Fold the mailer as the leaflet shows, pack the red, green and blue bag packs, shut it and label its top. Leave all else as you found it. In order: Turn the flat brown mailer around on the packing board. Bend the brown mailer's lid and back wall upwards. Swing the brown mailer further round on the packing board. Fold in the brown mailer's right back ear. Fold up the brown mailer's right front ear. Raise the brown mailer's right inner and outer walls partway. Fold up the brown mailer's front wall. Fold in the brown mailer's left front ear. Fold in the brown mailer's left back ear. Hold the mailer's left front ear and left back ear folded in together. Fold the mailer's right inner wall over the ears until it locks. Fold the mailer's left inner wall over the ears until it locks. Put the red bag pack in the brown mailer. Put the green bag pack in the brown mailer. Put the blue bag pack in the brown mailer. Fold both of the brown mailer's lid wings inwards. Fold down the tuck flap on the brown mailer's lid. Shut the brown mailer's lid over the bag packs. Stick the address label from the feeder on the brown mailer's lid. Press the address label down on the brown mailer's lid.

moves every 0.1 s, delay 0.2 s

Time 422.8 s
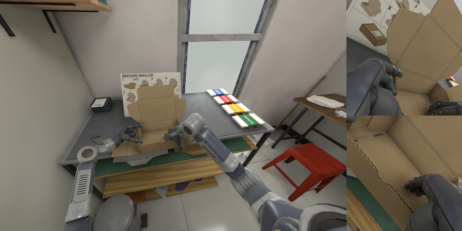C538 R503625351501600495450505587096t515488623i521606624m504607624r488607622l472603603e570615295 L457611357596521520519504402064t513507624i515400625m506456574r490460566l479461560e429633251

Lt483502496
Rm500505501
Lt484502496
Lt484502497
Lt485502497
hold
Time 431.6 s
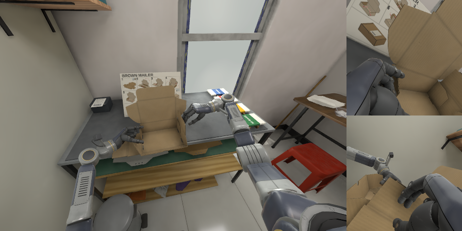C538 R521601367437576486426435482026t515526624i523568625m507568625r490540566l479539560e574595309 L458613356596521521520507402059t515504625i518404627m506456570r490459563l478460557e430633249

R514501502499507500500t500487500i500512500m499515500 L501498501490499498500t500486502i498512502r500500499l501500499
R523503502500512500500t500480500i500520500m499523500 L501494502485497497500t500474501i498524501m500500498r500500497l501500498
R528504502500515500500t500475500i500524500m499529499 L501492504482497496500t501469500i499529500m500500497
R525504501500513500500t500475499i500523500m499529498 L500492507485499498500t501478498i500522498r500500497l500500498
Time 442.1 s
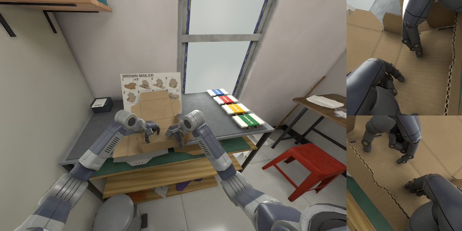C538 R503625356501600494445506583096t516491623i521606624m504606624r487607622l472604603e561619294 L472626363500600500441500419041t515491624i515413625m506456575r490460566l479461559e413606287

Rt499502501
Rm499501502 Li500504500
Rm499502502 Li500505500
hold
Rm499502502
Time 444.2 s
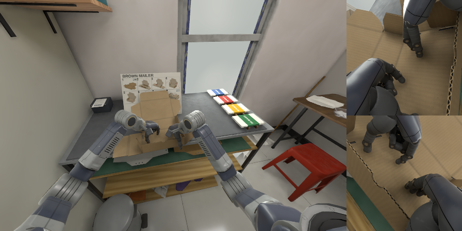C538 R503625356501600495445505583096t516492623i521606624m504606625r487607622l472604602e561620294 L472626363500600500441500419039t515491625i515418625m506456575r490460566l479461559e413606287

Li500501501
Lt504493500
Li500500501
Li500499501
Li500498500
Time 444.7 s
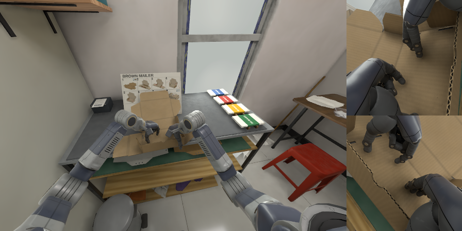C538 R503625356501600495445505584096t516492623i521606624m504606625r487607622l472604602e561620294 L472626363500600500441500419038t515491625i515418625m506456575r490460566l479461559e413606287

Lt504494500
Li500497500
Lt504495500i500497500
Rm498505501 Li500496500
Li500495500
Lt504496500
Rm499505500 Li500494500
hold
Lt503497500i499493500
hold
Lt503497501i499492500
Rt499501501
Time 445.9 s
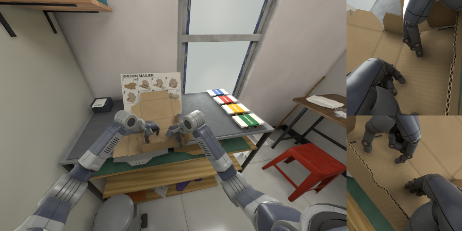C538 R503625356501600495445505583096t516492623i521606624m504607625r487607622l472604602e561620294 L472626363500600501441501419038t515490624i515417625m506456575r490460566l479461559e413606287

Lt504498501i500491500
Lt503498501
Li500496500
Li500497500
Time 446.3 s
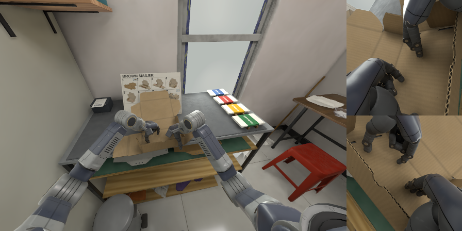C538 R503625356501600495445505583096t515491623i521606624m504607625r487607622l472604602e561620294 L472626363500600500441500419041t515491624i515412625m506456575r490460566l479461559e413606287

Rt499500499 Li501500500
Li500501500
hold
Li500502500
Rt500501500 Li501503500
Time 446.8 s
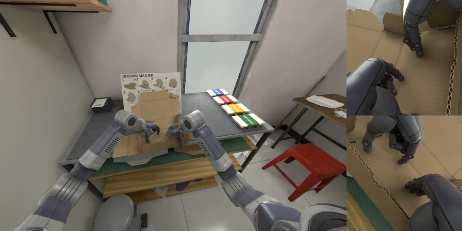C538 R503625356501600495445505583096t515492623i521606624m504606625r487607622l472604602e561620294 L472626363500600500441500419043t515491624i515411625m506456575r490460566l479461559e413606287

Li501504500
hold
Li501505501
Li501506501
hold
Li501507500
hold
Lt504496500i501508500
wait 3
Li501507501
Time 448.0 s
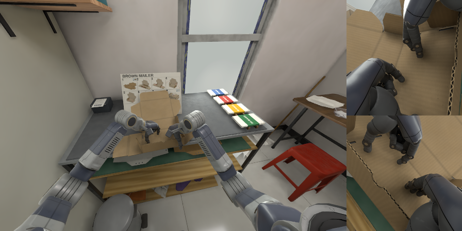C538 R503625356501600495445505583096t516492623i521606624m504606625r487607622l472604602e561620294 L472626363500600501441500419042t515492624i515413625m506456575r490460566l479461559e413606287

Lt504495500
L499514499t504497500i501505501
L500506499i500505500
L500494499
L500474500t502499500e496484510
L500455501t497503501i500498500
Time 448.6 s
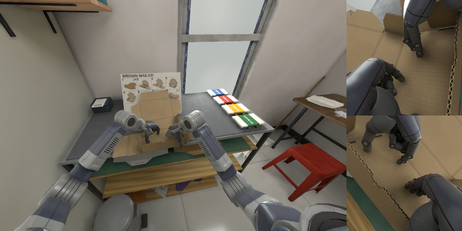C538 R503625355501600495445505583096t516492623i521606624m504606625r487607622l472604602e561619294 L472626362500600500441500419040t518490624i515414626m506456575r490460566l479461559e413605286

Rm499507500 L498449499499500499500t497504501i500495500
Rm499508500 L494452497498499497500t497503500
L484467492495498493500i500497500
L473485486491497488500
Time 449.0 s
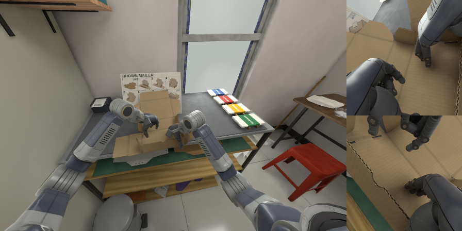C538 R503625355501600495445505583096t516492623i521606624m504605625r487607622l472604602e561619293 L471607362501600499442500419043t516493625i515414626m506456575r490460566l479461559e411595292

Rm498508500 L467498484490497485500
L468504484490497485500e485514479
Rm498509500 L476519488492498489500
L485535495494498493500
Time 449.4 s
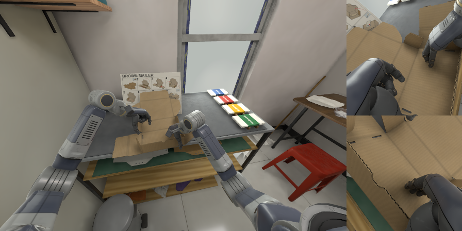C538 R503625355501600495445505583096t516492623i521606624m504605625r487607622l472604602e561619293 L461601355520597488445501416044t515493624i515413626m506456575r490460566l479461559e405599286

L498539503
Rm498509500 L508534510
Rm498510500 L518521515
Rt499500500 L525507516500500500500
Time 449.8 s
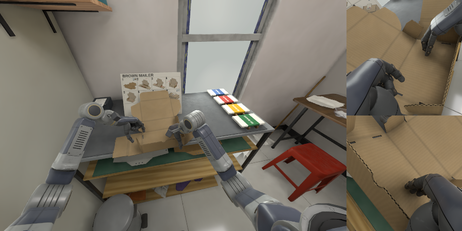C538 R503625355501600495445505583096t516492623i521606624m504605625r487607622l472604602e561619293 L456614353529594481447500415044t515493624i515412626m506456575r490460566l479461559e407607280

L529501511
L531501504
L530502496e507502504
Rm498510499 L527502489e504504499
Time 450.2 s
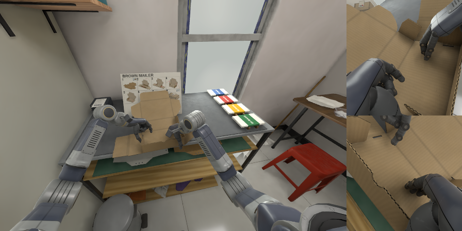C538 R503625355501600495445505583096t516492622i521606624m504606626r487607622l472604602e561619293 L467617358529594481447499415044t515494624i515412626m506456575r490460566l479461559e412606285

L521503486
L515502488t501500500
Rm498510499 L508501493
Rm498510499
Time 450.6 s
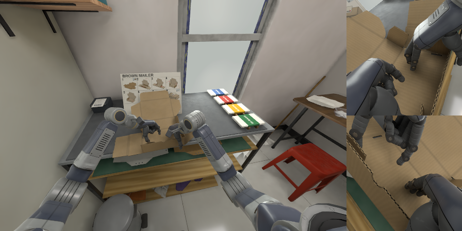C538 R503625355501600495445505583096t516492622i521606624m504606625r487607622l472604602e561620293 L477618354529594482447500415044t513493624i515412626m506456575r490460566l479461559e414609284

Lt507503501
Lt509503501
Lt510504501
Rm499510499 Lt511504501
Lt512504501
Lt513505500
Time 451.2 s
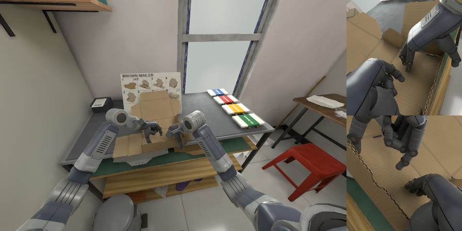C538 R503625355501600495445505583096t516492622i521606624m504607625r487607622l472604602e561620293 L478617353529594482447500415042t510492624i515412626m506456575r490460566l479461559e414609284

Lt513505500
Rm499508500
Rm499501501 Lt511506500
Rm499496502 Lt509506499
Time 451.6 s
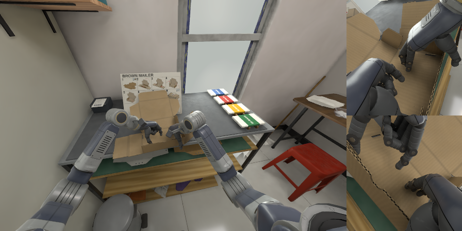C538 R504626355501600495445505583096t515492622i521606624m504618623r487607622l472604602e561620293 L478618352529594482447500415043t516492625i515412626m506456575r490460566l479461559e414609283

Rm499493503
Ri500499500m499490504 Lt506505499
Rm500487504 Lt505505500
Rm500485504
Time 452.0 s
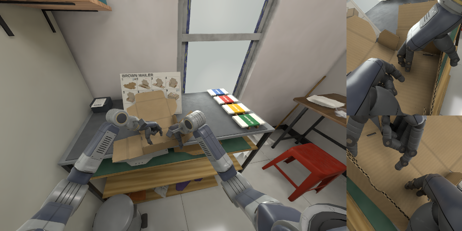C538 R504626355501600494445505583096t515492622i521606624m503620623r487607622l472604602e561620292 L479618352529594482447500415044t518494624i515412626m506456575r490460566l479461559e414609283

Rt501500501m500482505 Lt504505500
Rm500479505 Lt503505500
Rm500477504 Lt503505499
Rt502503501m500475504 Lt502506499
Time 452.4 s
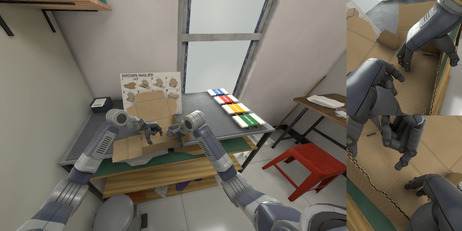C538 R504626355500600494445505583096t514489622i521605624m503619623r487607622l472604602e561620292 L479618352529594482447500415044t518494625i515412626m506456575r490460566l479461559e414609283

Rm500473504
Rm501474504
Rm501475503 Lt502506500
Rm501476503 Lt501506500
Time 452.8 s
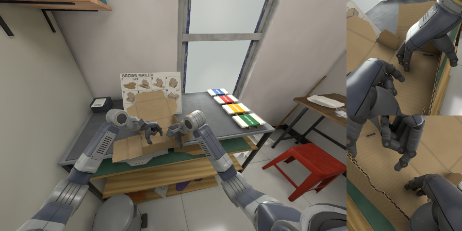C538 R503626355500600495445504583096t516491623i521605624m503611623r487607622l472604602e561620292 L479618352529594482447500415044t517494624i515412626m506456575r490460566l479461559e414609283

hold
hold
Rm500483503 Lt501505499
Rt500501500m500486503 Lt501504499
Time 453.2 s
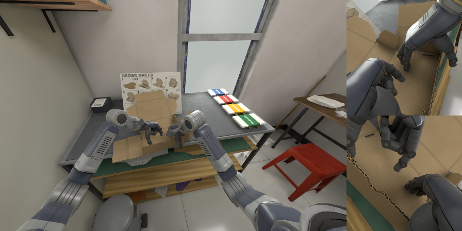C538 R503625356500600495445504583096t516491623i521605624m504602625r487607622l472604602e561620292 L479618352529594482447500415045t516495624i515412626m506456575r490460566l479461559e414609283

Rm500488503 L498500500t500499500i500502500
Rm500489503 L492495507498497498500t499495501i500504500m500500499
Rm500490503 L484487515497494496500t500485500i501512499m500500497r500499498l500500498
Rm500492503 L477475518497493495500t500477498i501520498r500500497l501500497
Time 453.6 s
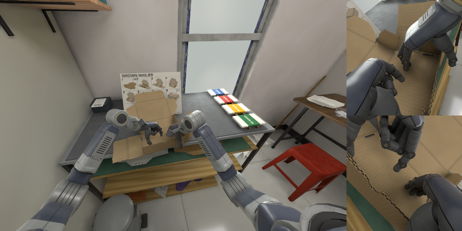C538 R503625356500600495445504584096t516492623i521605624m504600625r487607622l472604602e561619293 L478618352530594481447499415045t516495624i515413626m506456575r490460566l479461559e414608283

Rm500493503 L473466517498493495500t500502500i500497500m500500501r500500501l500500501
Rm500494503 L470464511497491497500l500500502
Rm500495502 L468469503496489499500
Rt499501500m500497502 L467481498494487500500
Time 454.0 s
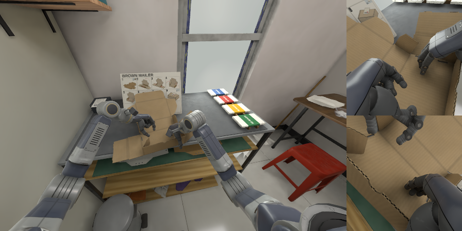C538 R503625356500600496445504584096t516491623i521605624m504600626r487607622l472604602e561619293 L468606359538590481457499410029t515483624i516423625m506456573r491460565l479461559e410601287

Rm500498502 L466493495493484501500e484494492
Rm500499502 L467498494493482501500
Rm500500502 L467499495493482500500
Rm500501501 L467502496492483500500
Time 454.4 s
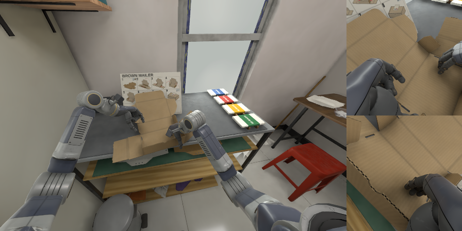C538 R503625356500600496445504584096t515492623i521605624m504601626r487607622l472604602e561619293 L452598358543589482481490402041t515492625i515415626m506456574r490460566l479461560e404599284

Rm500501501 L469507498492483500500
Rm500502501 L478521507495488500500
Rm500503501 L489536517497494501500
Rm501503501 L506533521499497501500
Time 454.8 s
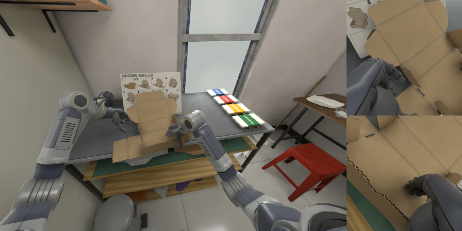C538 R504625356501600495445504584096t515492623i521605624m504602626r487607622l472604602e561619293 L440600358547587484503480402041t515492625i515415626m506456574r490460566l479461560e401600281

Rm501504501 L520521518e509502507
Rm501505501 L530505511
Rm500506501 L534494506
Rm500507501 L536495508
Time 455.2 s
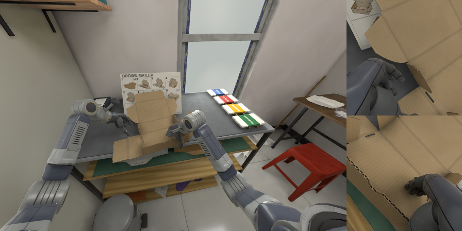C538 R504625356501600495445504584096t515492623i521605624m504602625r487607622l472604602e561619293 L444612365547587484507478403041t515492625i515415626m506456574r490460566l479461560e405602283

R500513498 L535503513
Rt501500500m500508501 L529513518
L523520521
Rm501509501 L515521518i500499500
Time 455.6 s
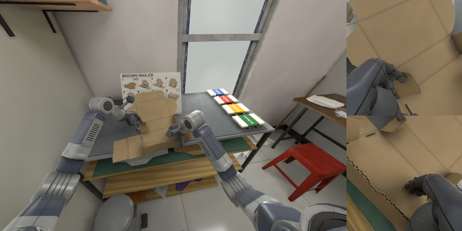C538 R504625356501600495446505584096t515492623i521605624m504603625r487607622l472604602e561619293 L459612370547587485507479402041t515492625i515415626m506456574r490460566l479461560e412600289

L509518514
Rm501510500 L504512508i499496500
Rt499501500m501510499 Li499492500
Rm501510499 L501507501i500489500
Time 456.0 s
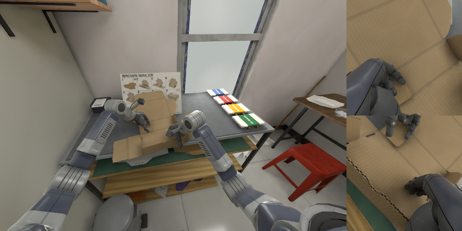C538 R504625356501600495446504584096t516491623i521605624m504604626r487607622l472604602e561620293 L464618377547587485507480402038t515492625i515422625m506456574r490460566l479461560e416600292

Rm501510499 Li500487500
Rm501511499 Li500485500
Li499484500
L500505500t500501500i499482499
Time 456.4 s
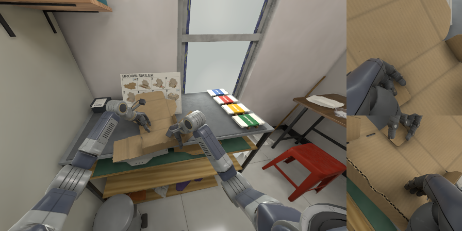C538 R504625356501600495446504584096t516492623i521605624m504605625r487607622l472604602e561620294 L465618377547587486507480402038t515492625i516422625m506456574r490460566l479461560e416601292

L501494494t500509500i499472497
L501481486t500514500i500466495e492495499
Rm501507500 L500467478i501473494e488492499
Rm501501501 L498460473499500498500i501491497e488492498
